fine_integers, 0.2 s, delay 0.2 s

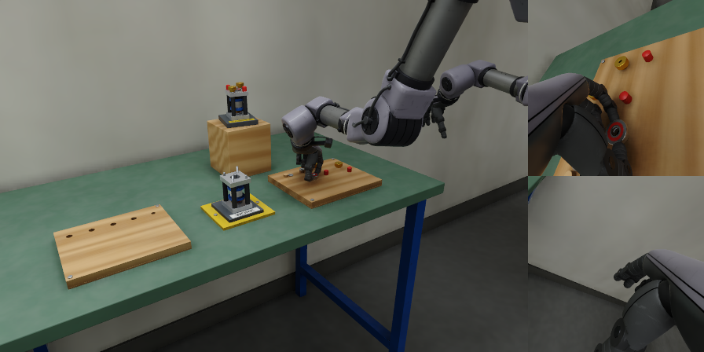R 612 -204 945, 4 -22 -97, 99 -12 7, 96, tips 15 -12 123, 26 105 124, 5 106 125, -16 106 122, -40 102 103. L 523 278 870, 0 0 -100, -80 61 0, 15, tips 16 -25 108, 23 -65 109, 5 -44 73, -11 -41 64, -27 -38 58. Base. Camera -519 720 1365, 88 -25 -40, -28 -96 -3
61192,-20358,94533,22065,19464,-1647,9600,1502,-1204,12307,2592,10541,12444,500,10633,12533,-1610,10617,12174,-3972,10202,10319,52327,27812,86984,13949,-28149,-65,1480,1577,-2452,10802,2254,-6499,10890,500,-4365,7270,-1138,-4057,6434,-2714,-3794,5820,0,0,0

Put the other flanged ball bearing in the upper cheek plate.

61196,-20355,94535,22065,19465,-1647,9600,1499,-1201,12307,2592,10539,12445,500,10631,12533,-1610,10615,12175,-3972,10200,10320,52336,27892,88048,13951,-28152,-61,0,1577,-3252,10602,2154,-5799,10690,500,-4365,6874,-1140,-4056,6038,-2716,-3793,5500,2,4,0
